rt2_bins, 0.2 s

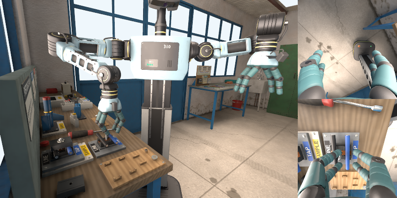R 377 -187 70, 0 0 -100, -64 77 0, 26, tips 18 -21 132, 19 21 131, -19 21 131, -19 -21 131. L 365 361 253, 0 0 -100, 0 -100 0, 112, tips 19 66 131, 19 -66 131, -19 -66 131, -19 66 131. Base. Camera 922 -12 327, -97 -4 -22, -5 100 3

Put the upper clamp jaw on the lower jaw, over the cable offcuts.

0 133 127 138 128 128 126 163 128 119 128 128 137 128 128 136 128 128 120 128 128 128 128 128 128 128 0 128 128 128 128 128 128 128 128 128 128 128 128 128 128 128
